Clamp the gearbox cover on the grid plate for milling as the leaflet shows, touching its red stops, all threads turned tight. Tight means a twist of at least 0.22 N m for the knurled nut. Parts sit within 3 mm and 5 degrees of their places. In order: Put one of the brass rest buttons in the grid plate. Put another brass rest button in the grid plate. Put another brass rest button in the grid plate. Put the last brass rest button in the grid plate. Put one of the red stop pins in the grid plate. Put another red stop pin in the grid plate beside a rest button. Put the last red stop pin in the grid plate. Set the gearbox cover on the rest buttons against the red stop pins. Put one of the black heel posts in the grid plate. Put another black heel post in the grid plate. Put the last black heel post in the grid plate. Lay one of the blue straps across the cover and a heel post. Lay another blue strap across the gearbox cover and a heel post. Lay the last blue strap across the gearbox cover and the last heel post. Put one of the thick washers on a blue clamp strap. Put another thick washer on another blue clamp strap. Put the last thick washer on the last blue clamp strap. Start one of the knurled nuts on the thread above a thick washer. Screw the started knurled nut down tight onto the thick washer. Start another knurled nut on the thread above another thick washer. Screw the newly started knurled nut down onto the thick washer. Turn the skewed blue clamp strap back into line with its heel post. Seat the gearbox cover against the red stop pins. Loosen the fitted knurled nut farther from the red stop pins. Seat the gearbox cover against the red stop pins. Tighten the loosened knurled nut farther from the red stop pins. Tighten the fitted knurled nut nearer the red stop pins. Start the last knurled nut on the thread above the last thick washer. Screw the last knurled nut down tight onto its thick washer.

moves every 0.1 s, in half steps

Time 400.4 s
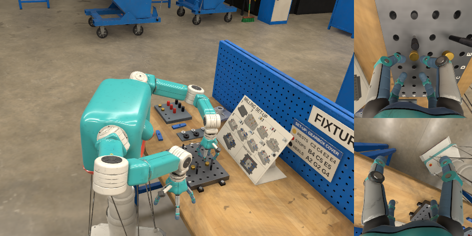C532 R504729467499600500488500599126t500427623i572500623m500572623r428500623e455654418 L546751569500600500464500407042t500528623i528500623m500472623r472500623e529702637

L477470598
L473482617
L471492624e458500620
L467496623
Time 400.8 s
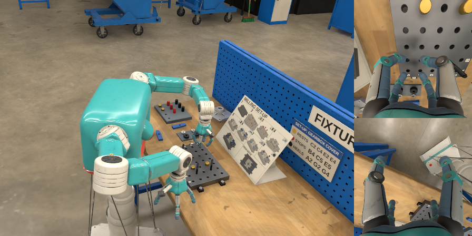C532 R504729467499600500488500599126t500427623i572500623m500572623r428500623e455654418 L540748594501600500464500407042t500528623i528500623m500472623r472500623e523701660

L465498623
L462498622
L460498620
L456496621
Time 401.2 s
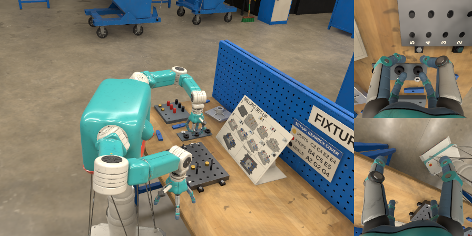C532 R504729467499600500488500599126t500427623i572500623m500572623r428500623e455654418 L532748620500600500464500407042t500528623i528500623m500472623r472500623e507697684

L453496617
L449498616
L446498615
L442498614
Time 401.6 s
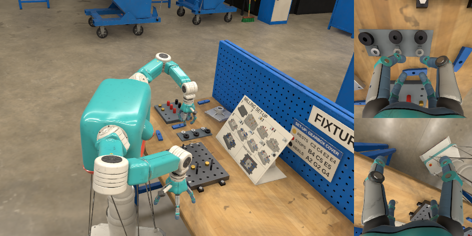C532 R504729467499600500488500599126t500427623i572500623m500572623r428500623e455654418 L520748645500600500464500407042t500528623i528500623m500472623r472500623e482684701

L438498613
L435496611
L433496610
L430496608
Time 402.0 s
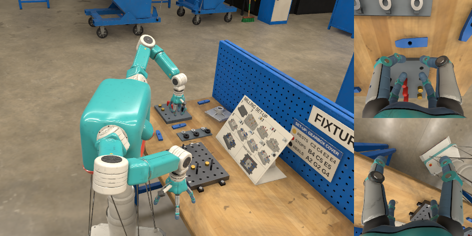C532 R504729467499600500488500599126t500427623i572500623m500572623r428500623e455654418 L506748669500600500464500407042t500528623i528500623m500472623r472500623e457659702

L429496609e422406456
L430498604
L430504598
L436512587
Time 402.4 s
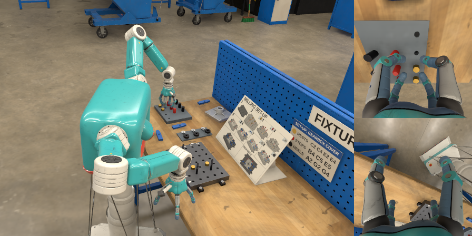C532 R504729467499600500488500599126t500427623i572500623m500572623r428500623e455654418 L491749690500600500465500406042t500528623i528500623m500472623r472500623e443643694

L455520562
L473524535
L489516515
L497504505
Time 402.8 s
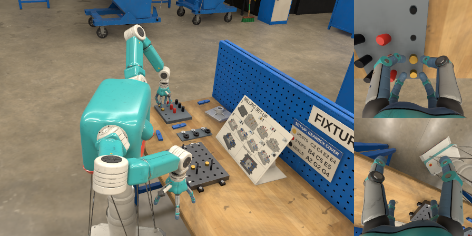C532 R504729467499600500488500599126t500427623i572500623m500572623r428500623e455654418 L486753697500600500465500406042t500528623i528500623m500472623r472500623e442642693

hold
hold
L500506498t500497500i496500500m500503500r503500500
L499516496t500496500i495500500m500504500r504500500
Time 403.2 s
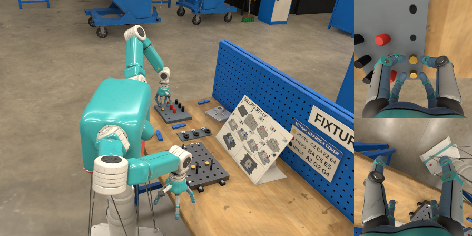C532 R504729467499600500488500599126t500427623i572500623m500572623r428500623e455654418 L486754697500600500465500406040t500526623i527500623m500473623r473500623e443643693

L499526496i495500500r504500500
L500530498t500496500i496500500m500504500r504500500
L500524498t500498500i496500499m500504499r504500499
L500516500t500492497i487500495m500512495r512500495
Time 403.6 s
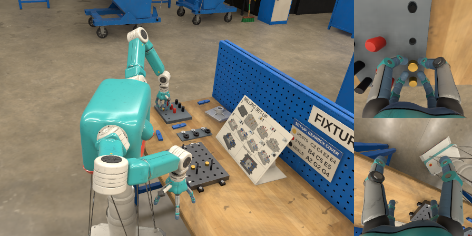C532 R504729467499600500488500599126t500427623i572500623m500572623r428500623e455654418 L486760696500600500465500406032t500522623i522500623m500477622r478500622e446646696

L498508500t500499500i496500499m500502500r503500500
Lt500494498i491500496m500508497r508500497
Lt500502501i502500501m500497502r497500502
Lt500502501i506500502m500496502r496500502
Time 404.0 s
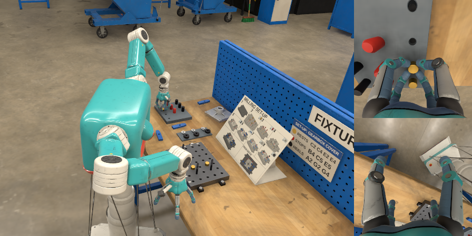C532 R504729467499600500488500599126t500427623i572500623m500572623r428500623e455654418 L486761696500600500465500406023t500519621i517500621m500483621r482500621e447647697

Lt500503502i507500503m500495503
Lt500498502i504500502m500501502
Lt500497501m500504501
Lt500495500m500505500
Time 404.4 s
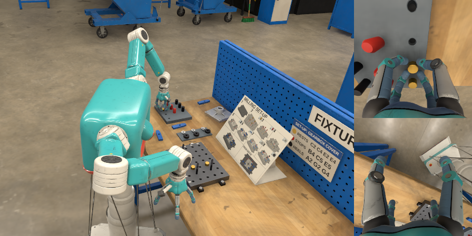C532 R504729467499600500488500599126t500427623i572500623m500572623r428500623e455654418 L486761696500600500465500406023t500518624i522500623m500481624r479500623e447647697

Lt500494500m500506500
Lt500494500m500506500
Lt500499499i498500499m500502499r501500500
Lt500495496i492500496m500508495r508500497
Lt500491494i486500494m500515491r514500494
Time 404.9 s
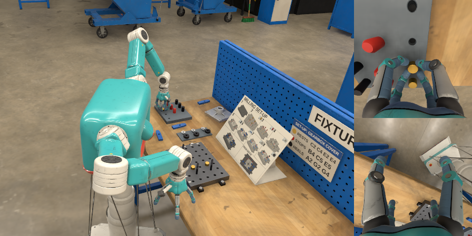C532 R504729467499600500488500599126t500427623i572500623m500572623r428500623e455654418 L486761696500600500465500406018t500516623i518500622m500484623r482500622e447647696

L500498500t500488493i484500492m500518490r516500492
Lt500488494i488500495m500516491r511500494
Lr510500495
Lm500516492r509500496
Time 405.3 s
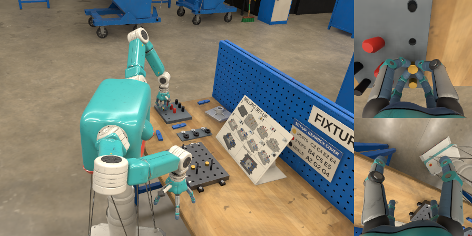C532 R504729467499600500488500599126t500427623i572500623m500572623r428500623e455654418 L486761696500600500465500406017t500515623i516500621m500485623r485500621e447647697

hold
hold
L500490500
L500482500
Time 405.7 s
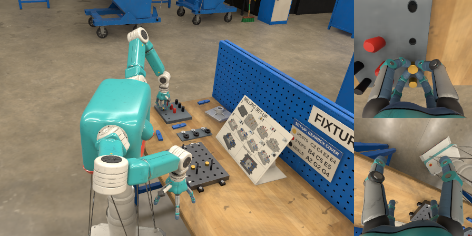C532 R504729467499600500488500599126t500427623i572500623m500572623r428500623e455654418 L486760696500600500465500406017t500515623i516500621m500485623r485500621e446647696

L500466500
L503450497
L518430479
L535418457
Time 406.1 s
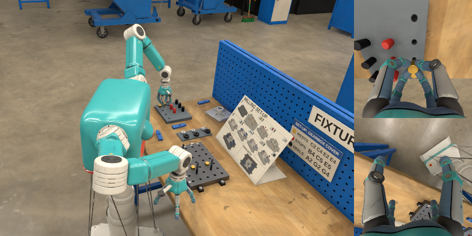C532 R504729467499600500488500599126t500427623i572500623m500572623r428500623e455654418 L489748693500600500465500406017t500515623i516500621m500485623r485500621e442641692

L557428434
L571450416
L579474404e546552541
L579490398
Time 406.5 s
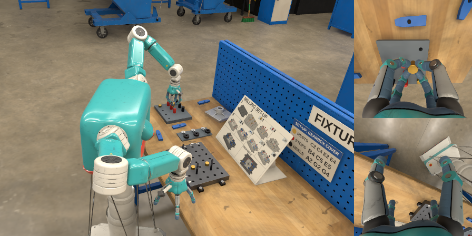C532 R504729467499600500488500599126t500427623i572500623m500572623r428500623e455654418 L504739675500600501464500407017t500515623i516500621m500485623r485500621e446644695

L573498391
L567500388
L560498386
L553498381e633632496
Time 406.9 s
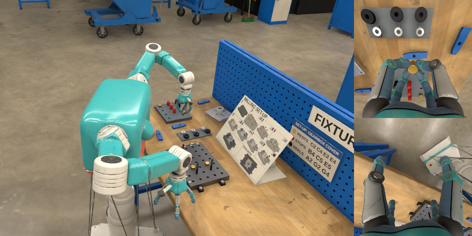C532 R504729467499600500488500599126t500427623i572500623m500572623r428500623e455654418 L518739651500600500464500407017t500515623i516500621m500485623r485500621e468671704

L543498375498498500500
L532498372
L519498370
L511498368
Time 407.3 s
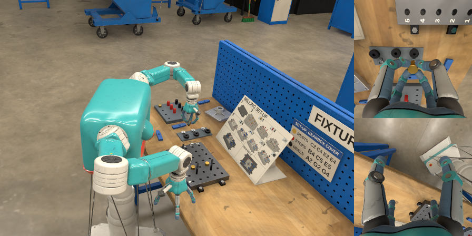C532 R504729467499600500488500599126t500427623i572500623m500572623r428500623e455654418 L525739623500600500465500406017t500515623i516500621m500485623r485500621e497692693

L501498369
L492498368e596516390
L487498370e585496386
L481496373
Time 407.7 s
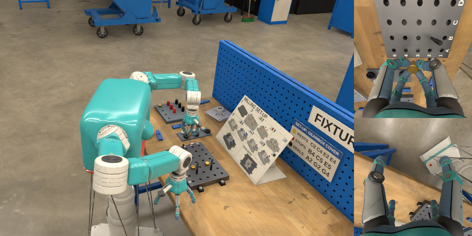C532 R504729467499600500488500599126t500427623i572500623m500572623r428500623e455654418 L524740595500600500465500406017t500515623i516500621m500485623r485500621e519697670

L479500384
L481506398e540488398
L483530424t500489495i488501494r509501496e524494427
L488554449
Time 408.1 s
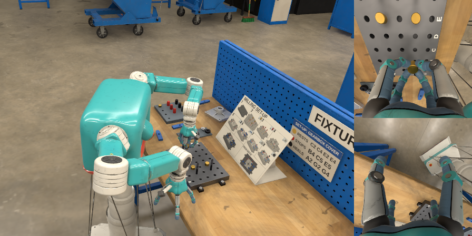C532 R504729467499600500488500599126t500427623i572500623m500572623r428500623e455654418 L521744575500600500465500406017t500515623i516500621m500485623r485500621e528696648

L492558475
L496546493
L498526498
hold
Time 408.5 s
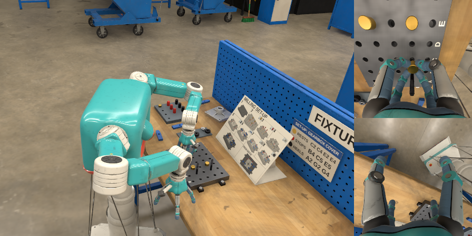C532 R504729467499600500488500599126t500427623i572500623m500572623r428500623e455654418 L520753573500600500465500406017t500515623i516500621m500485623r485500621e527702645

hold
hold
L500502502
L502508502
L502510502
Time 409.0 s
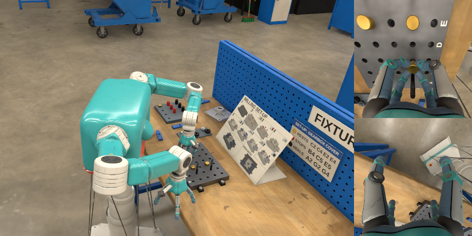C532 R504729467499600500488500599126t500427623i572500623m500572623r428500623e455654418 L521754574500600500465500406017t500515623i516500621m500485623r485500621e527703645

L500510500
L500512500
L498514500
L498514500502500500500i488501494m500515492r510501495
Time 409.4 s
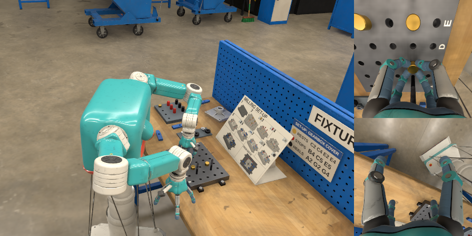C532 R504729467499600500488500599126t500427623i572500623m500572623r428500623e455654418 L521758574500600500465500406017t500515623i516500621m500485623r485500621e527705645

L498514500
L498508500
hold
Li488501493r509501495
Li488501493r509501495
Lt500492496i491501496m500512495r507501497
L498498500t500497499i497500499m500504498r503500499
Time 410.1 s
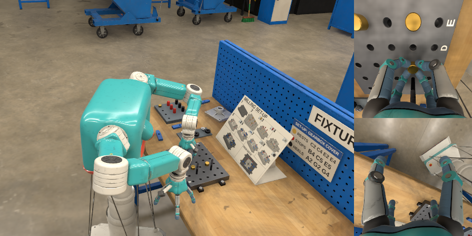C532 R504729467499600500488500599126t500427623i572500623m500572623r428500623e455654418 L521759574500600500465500406018t500516623i516500621m500484623r484500621e526706645

L498496500t500501500i501500500m500499500r499500500
Lt500502500i502500500m500498500r498500500
Lt500503500i503500500m500497500r497500500
Lt500504500i504500500m500496500r496500500
Lt500511500i511500501m500489500r490500501
L500496500i509500502r491500502
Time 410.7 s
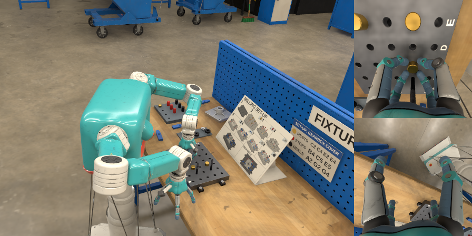C532 R504729467499600500488500599126t500427623i572500623m500572623r428500623e455654418 L521759574500600500465500406033t500524623i523500622m500478623r478500622e526706645

L500490500t500507500
L500470500r496500501
L498448502
L501420512
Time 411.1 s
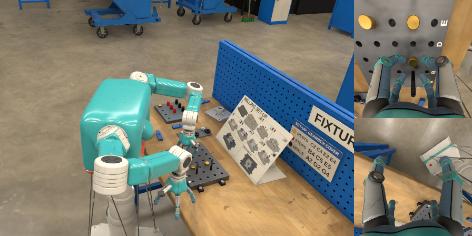C532 R504729467499600500488500599126t500427623i572500623m500572623r428500623e455654418 L521752574500600500465500406043t500528623i528500623m500472623r473500623e527702645

L504400526r499500500
L505404548
L507424568
L511458594
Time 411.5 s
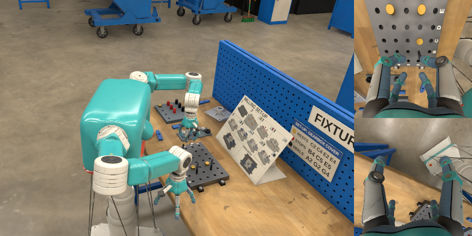C532 R504729467499600500488500599126t500427623i572500623m500572623r428500623e455654418 L522734586500600500465500406043t500528623i528500623m500472623r472500623e526691655

L512484614
L509496627
L508498632
L501498631
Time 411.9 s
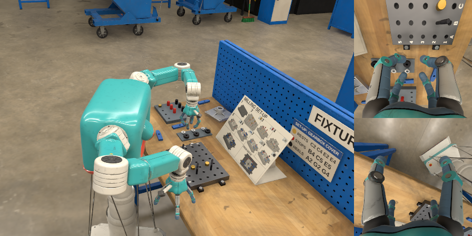C532 R504729467499600500488500599126t500427623i572500623m500572623r428500623e455654418 L524733613500600500465500406043t500528623i528500623m500472623r472500623e512687680

L495498632
L488498634500500500500
L481498634
L472496629
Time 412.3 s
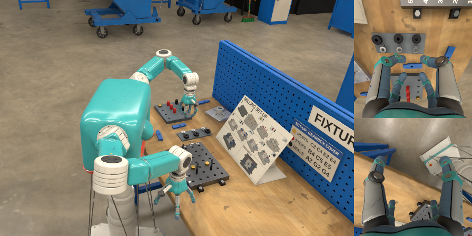C532 R504729467499600500488500599126t500427623i572500623m500572623r428500623e455654418 L521733642500600500465500406043t500528623i528500623m500472623r472500623e485678700

L464496627
L453498626
L446498623
L437496621e383402463
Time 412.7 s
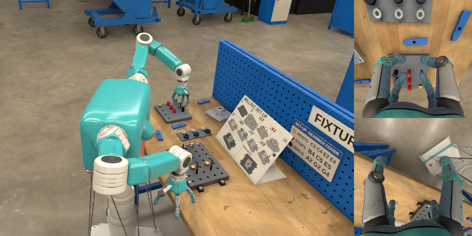C532 R504729467499600500488500599126t500427623i572500623m500572623r428500623e455654418 L511733668500600500465500406043t500528623i528500623m500472623r472500623e455656701

L432496616502502500500e398422456
L427496613e412440455
L421502611e427456457
L419518605
